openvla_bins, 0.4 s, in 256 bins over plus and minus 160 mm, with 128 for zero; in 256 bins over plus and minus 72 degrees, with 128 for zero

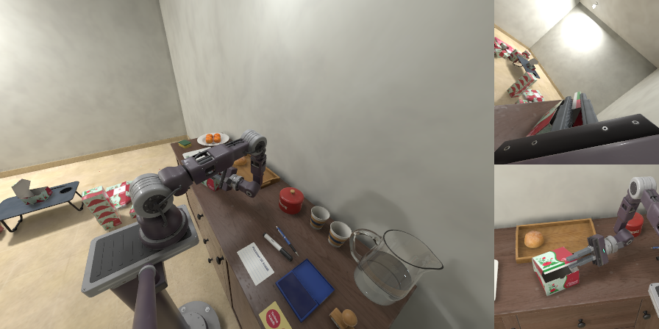R -188 24 836, -82 -34 45, 29 -94 -19, 17. Camera 607, 0 -84 -54

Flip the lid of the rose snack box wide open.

129 109 116 110 122 142 23
